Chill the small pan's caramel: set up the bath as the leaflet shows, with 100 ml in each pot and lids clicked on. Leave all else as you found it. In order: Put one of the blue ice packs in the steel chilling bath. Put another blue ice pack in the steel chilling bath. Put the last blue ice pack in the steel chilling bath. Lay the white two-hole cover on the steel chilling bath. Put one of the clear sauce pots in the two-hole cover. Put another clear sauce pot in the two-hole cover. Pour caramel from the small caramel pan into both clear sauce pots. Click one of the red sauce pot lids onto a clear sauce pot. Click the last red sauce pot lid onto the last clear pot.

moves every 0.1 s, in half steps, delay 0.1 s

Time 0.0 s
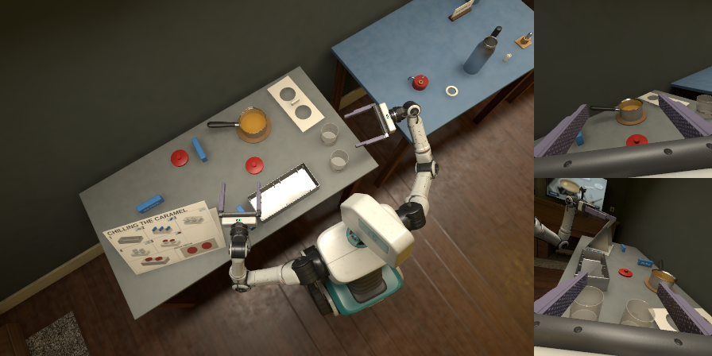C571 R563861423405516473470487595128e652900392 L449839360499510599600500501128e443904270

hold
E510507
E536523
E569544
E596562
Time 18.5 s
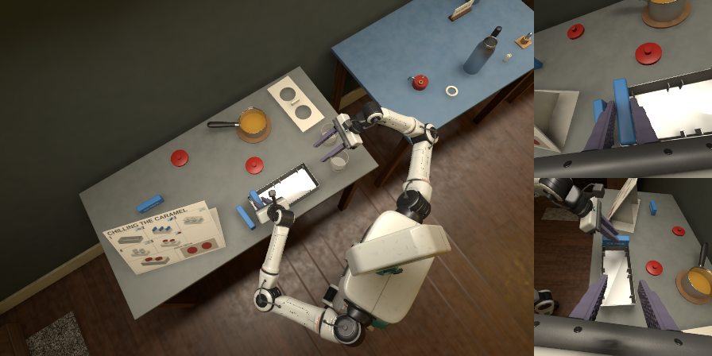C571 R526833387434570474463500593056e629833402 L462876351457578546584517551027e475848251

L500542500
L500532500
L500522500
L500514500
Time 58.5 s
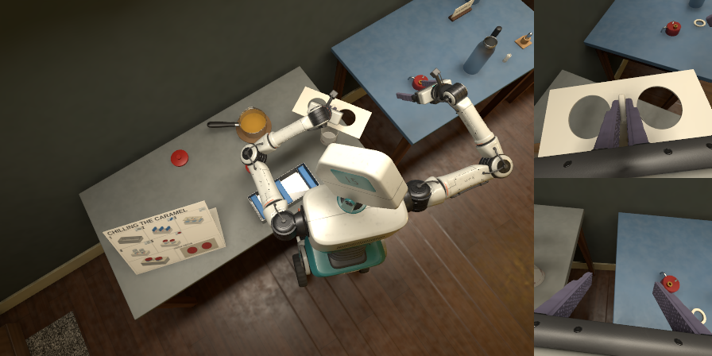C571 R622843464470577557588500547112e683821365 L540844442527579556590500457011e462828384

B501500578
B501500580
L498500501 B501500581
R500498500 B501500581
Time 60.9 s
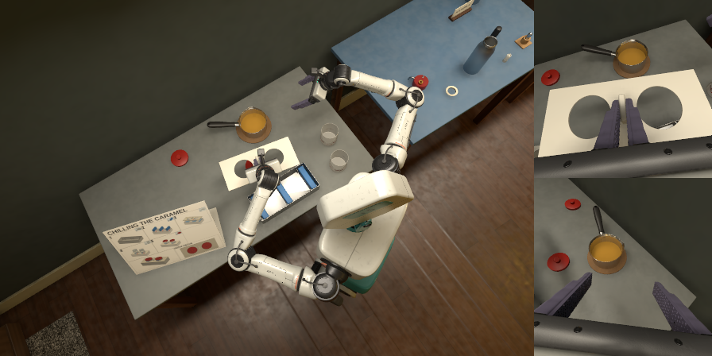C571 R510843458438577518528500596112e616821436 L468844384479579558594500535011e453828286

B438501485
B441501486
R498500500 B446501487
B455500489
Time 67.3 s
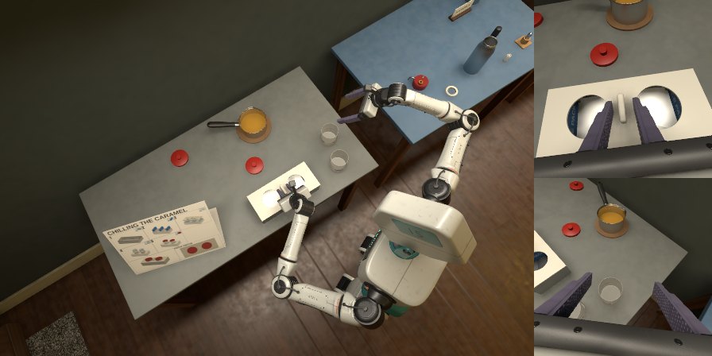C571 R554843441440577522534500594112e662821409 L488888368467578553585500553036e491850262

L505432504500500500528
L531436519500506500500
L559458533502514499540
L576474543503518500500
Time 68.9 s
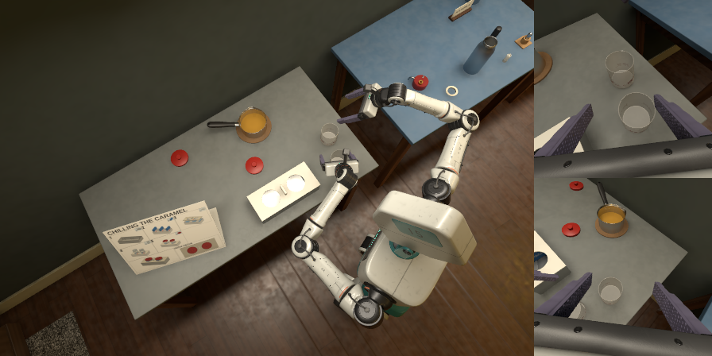C571 R554843441440577522534500594112e662821409 L549875403495575566600500507112e510842296

L516502508
hold
hold
L500500500
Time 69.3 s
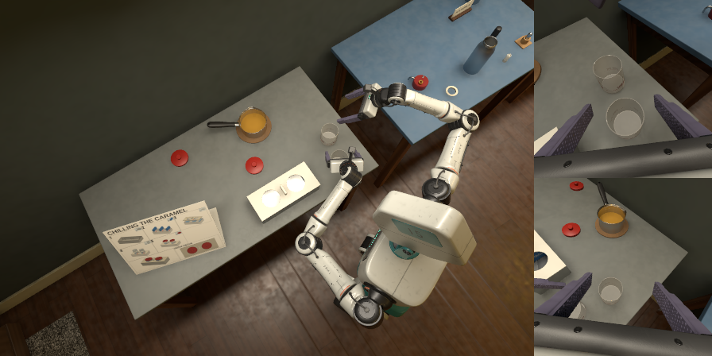C571 R554843441440577522534500594112e662821409 L553876405497574567600500504112e514842299

hold
L500512500
L498534501
L498550501
L498552501499502498500
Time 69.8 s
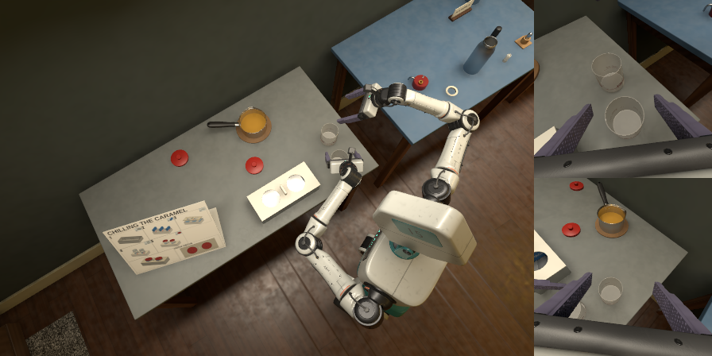C571 R554843441440577522534500594112e662821409 L553879405497574567600500504112e514844299

L500542500499502498464
L500524500500500500500
L500510500
hold
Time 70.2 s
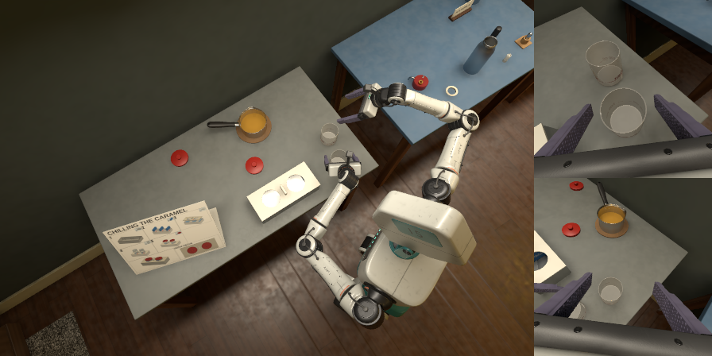C571 R554843441440577522534500594112e662821409 L553888405498574567600500503112e514848297

hold
hold
hold
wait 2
L492460496
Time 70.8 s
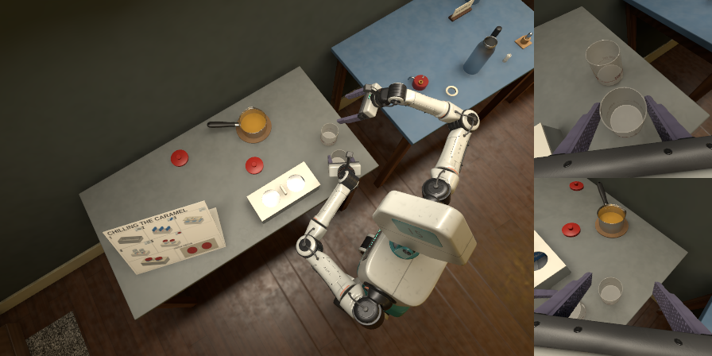C571 R554843441440577522534500594112e662821409 L553888405498574567600500503079e514848297

L483422490
L466418481497498500500
L447434472497494500500
L432440465497492500500
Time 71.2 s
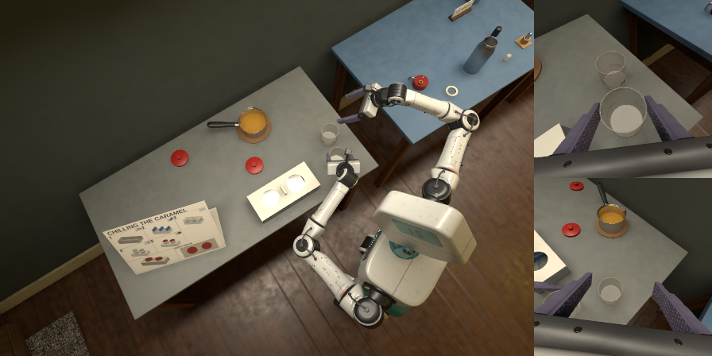C571 R554843441439576522534500594112e662821409 L549876403498575566600499504079e511843297

L427442462497492500500
L426446460496494501500
L423452460496494501500
L419456458497492500500
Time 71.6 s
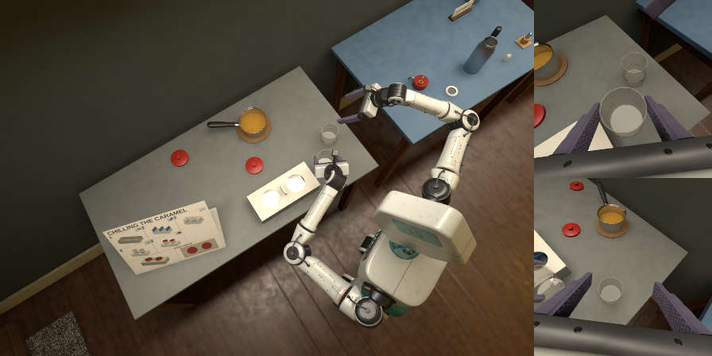C571 R554843441439576522534500594112e662821409 L533863394495576564600499509079e502836290

L414460454497492500500
L411470454494492499500
L410478452494490499500
L410486452496490501500
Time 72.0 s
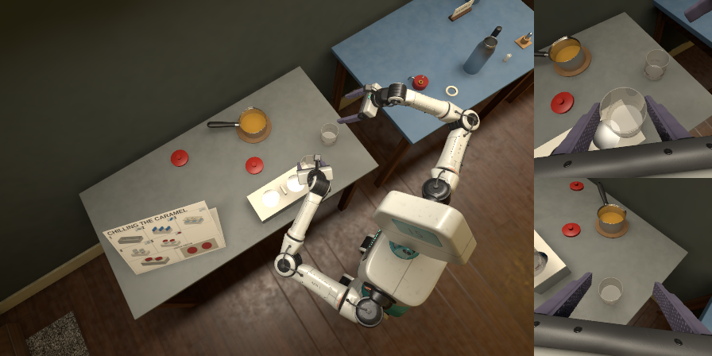C571 R554843441439576522534500594112e662821409 L515855384491578562599499515079e494832280

L410494452496492501500
L412506451494492499500
L412514451496490498500
L411522454497490500500
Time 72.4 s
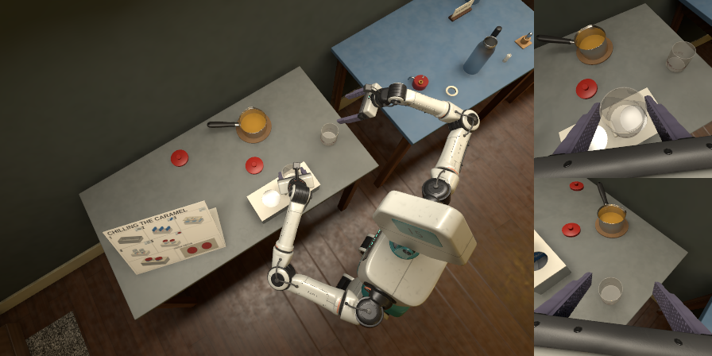C571 R554843441439576522534500594112e662821409 L495853374488580558598499521079e488831269

L414528454496492501500
L426534460496492501500
L443536470497494500500
L468524484
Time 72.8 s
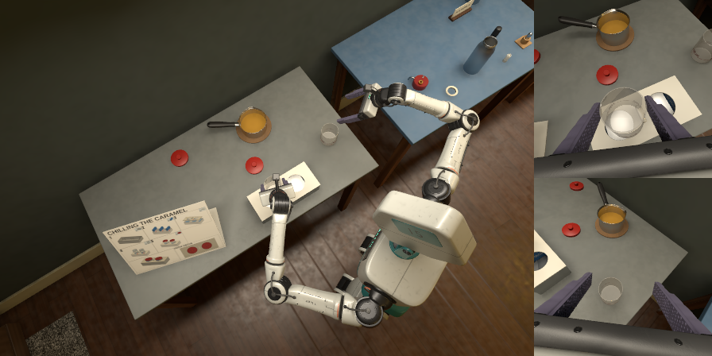C571 R554843441439576522534500594112e662821409 L477859364485582555596500528079e485834258

L490508493
hold
hold
L501526502
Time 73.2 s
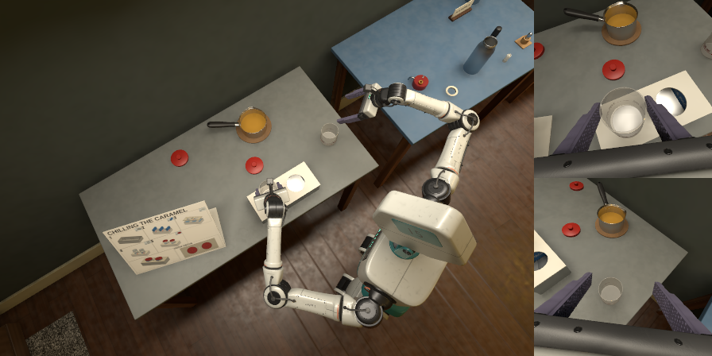C571 R554843441440577522534500594112e662821409 L473862362484582555596500529079e485835255

L503550500
L502546499
L498524501
L499510506
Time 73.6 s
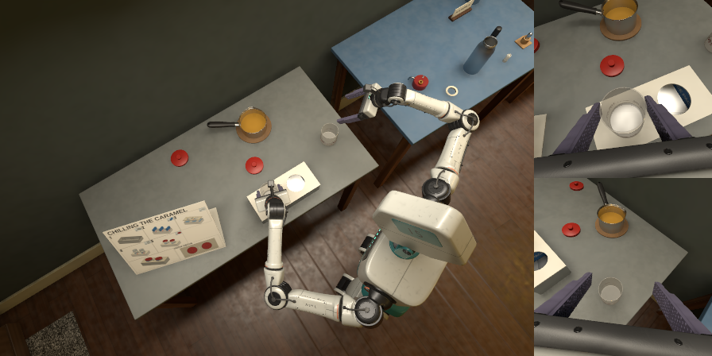C571 R554843441440577522534500594112e662821409 L474870362484582555596500529079e485839254

L499506508503498500500
L500508500510498503500
L502512489516500505500
L504520485516502505500
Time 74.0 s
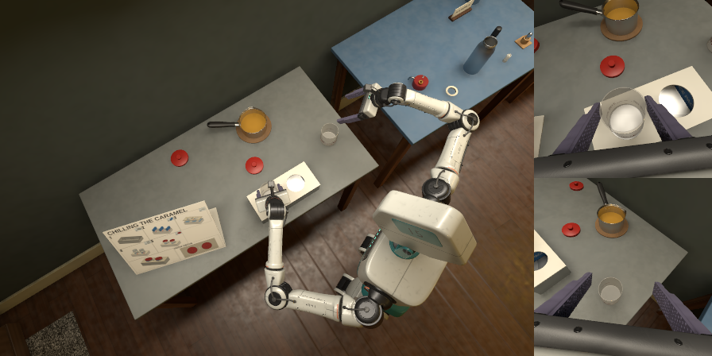C571 R554843441439577522534500594112e662821409 L473872363483580557595500530079e486841253

L503532490512500503500
L502544496
L502552499
L500544500
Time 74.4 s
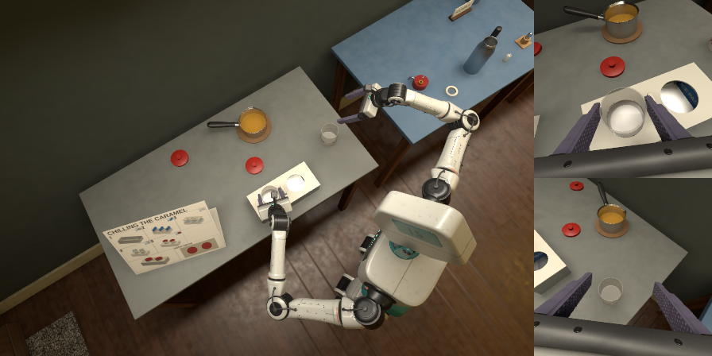C571 R554843441439577522534500594112e662821409 L474879360481574564596500529079e487848245

L500534500
L500520500
L500512500
hold
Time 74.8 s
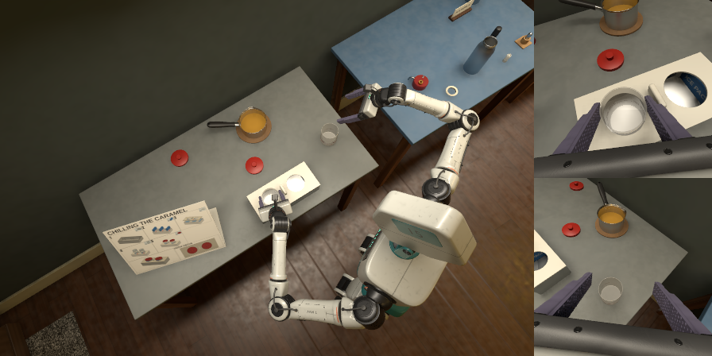C571 R554843441440577522534500594112e662821409 L474887360481574564596500529079e488851244

hold
L499502498500500500510
hold
hold
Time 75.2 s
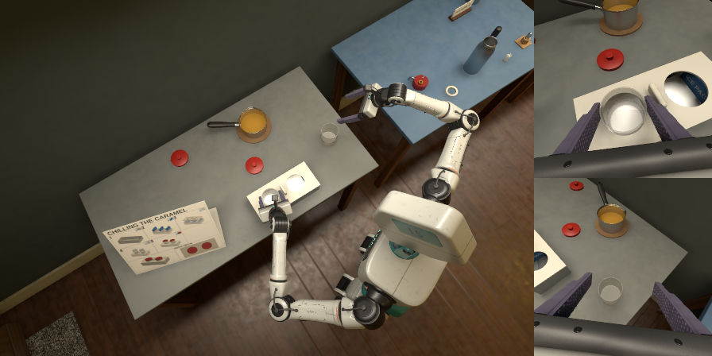C571 R554843441439577522534500594112e662821409 L474887360481574564596500529081e488851243

hold
R497506500 L503492500
R485542496499506498500 L502460499
R470582493499510498500 L501430494500500500492
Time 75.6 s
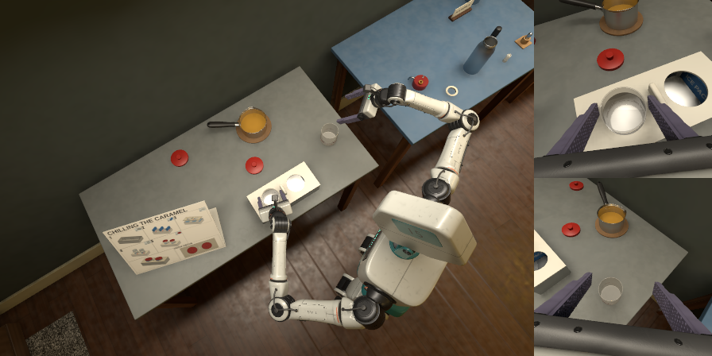C571 R554844441440577522535500594112e662821409 L474886360481574564596500529089e488851243

R461602491499512498500 L501430467497502500500
R461600491500512497500 L501442437496504498483
R463598490499512496500 L501452417496506498500
R466592491498510497500 L501458410497506500477
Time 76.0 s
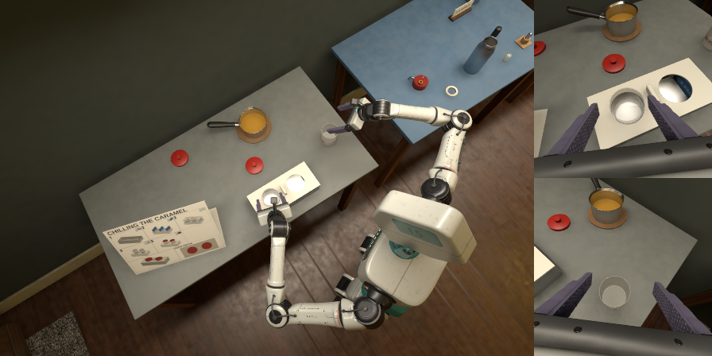C571 R546866439444578527543500590112e658825411 L474871351482575563596500528081e486845239

R478558494499506498500 L502458409496506501500
R493520498 L502458409494504499500
L502458409496504498500
L502460409495506496500
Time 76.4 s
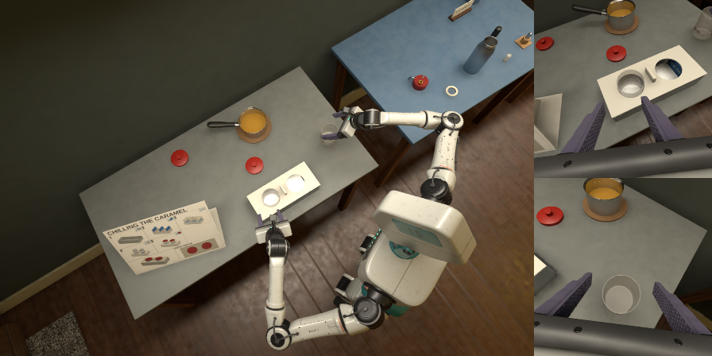C571 R542876438446579529547500588112e653830413 L475862331484577562597500524066e486839222

L502460409493506498500
L502458409494506499500
L502458409496506498500
L501460407496504498500
